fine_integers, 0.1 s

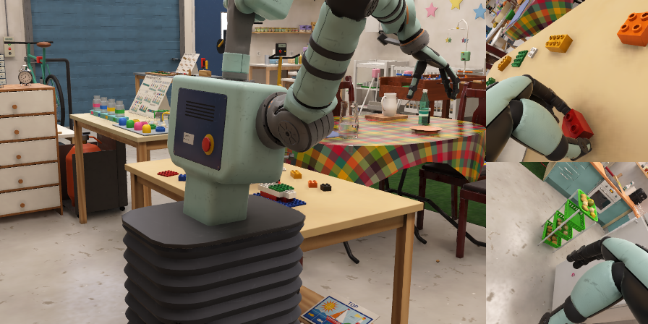R 372 -310 434, 0 0 -100, 91 -42 0, 81, tips 13 -10 103, 18 89 104, 3 90 105. L 577 538 17, 0 0 -100, -70 -71 0, 20, tips 13 -15 105, 13 -61 105, 5 -36 62. Base. Camera -731 -1192 563, 54 81 -21, 83 -55 0
37172,-31039,43405,26503,16857,-20,8060,1264,-1038,10329,1779,8900,10427,341,8964,10528,57667,53770,1693,29018,-11967,15,2050,1295,-1545,10455,1278,-6073,10524,526,-3636,6246,0,0,0

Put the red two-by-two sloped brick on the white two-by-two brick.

37187,-31032,43396,26513,16863,-14,8060,1258,-1031,10331,1785,8895,10429,337,8960,10529,57628,53799,1697,29018,-11970,17,1479,1295,-1945,10455,1278,-5573,10524,523,-3626,6266,5,-14,-2
